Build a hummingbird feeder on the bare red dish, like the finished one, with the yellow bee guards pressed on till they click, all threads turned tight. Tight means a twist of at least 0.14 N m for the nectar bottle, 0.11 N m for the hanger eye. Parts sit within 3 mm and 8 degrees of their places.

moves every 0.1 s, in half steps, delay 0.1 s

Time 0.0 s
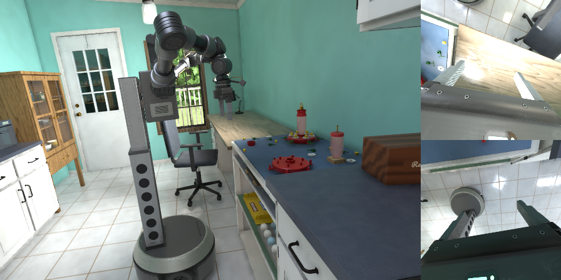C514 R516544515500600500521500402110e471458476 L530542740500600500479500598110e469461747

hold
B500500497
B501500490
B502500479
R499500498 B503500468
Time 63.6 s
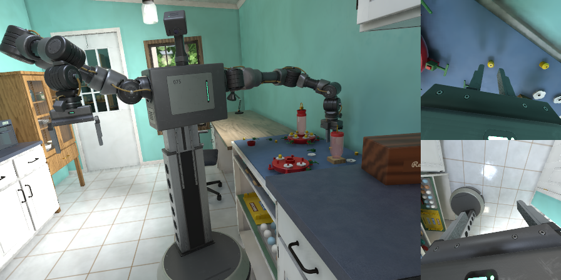C514 R394544434500600500410500456110e346458468 L665606581500600500538500408030e618510610

L500536500
L500538500
L500530500
L501518502
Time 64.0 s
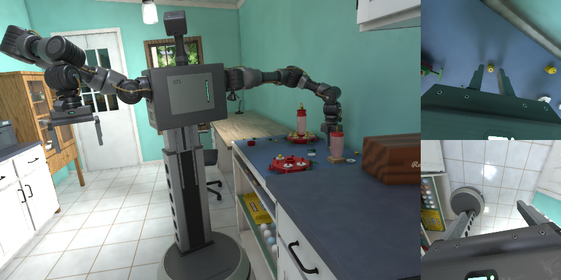C514 R394544434500600500410500456110e346458468 L665613581500600500538500408030e619510606

L500508500
hold
hold
L500498500500500500470
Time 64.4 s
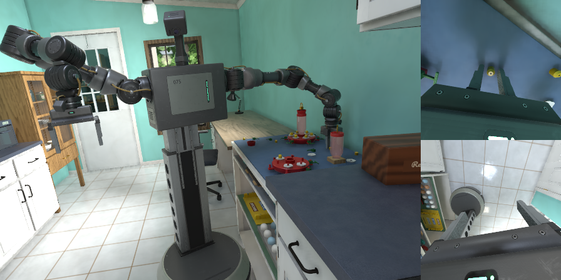C514 R394544434500600500410500456110e346458468 L665615581500600500538500408030e620510605

hold
L500500500
hold
hold
hold
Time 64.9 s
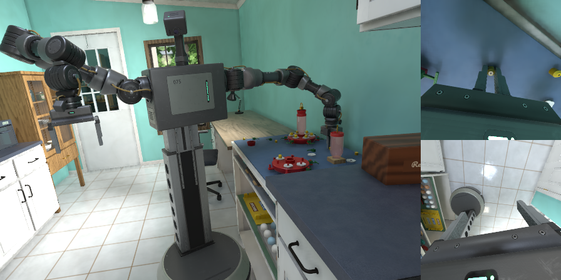C514 R394544434500600500410500456110e346458468 L665615581500600500538500408016e620510605

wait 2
L497480499500498500500
L494456496500496500500
L481434482500492500500
L464424463501490502500
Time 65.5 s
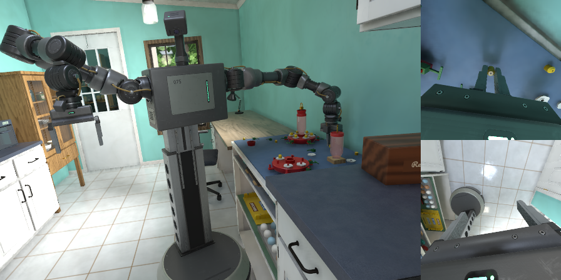C514 R394544434500600500410500456110e346458468 L664609580500600500540499408016e619510608

L445436443501488502500
L429456426501488502500
L419476417500488500500
L418488416500488500500
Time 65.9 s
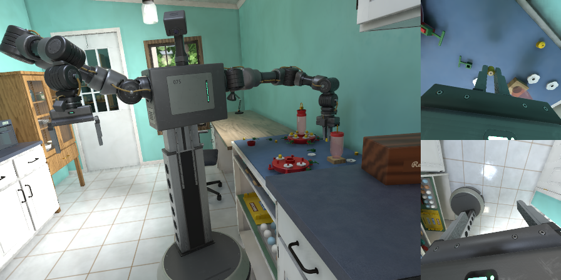C514 R394544434500600500410500456110e346458468 L652598568501600500548500412016e616509612

L418496416501488502500
L416498416499490503500
L415498415499490503500
L416498416499490503500
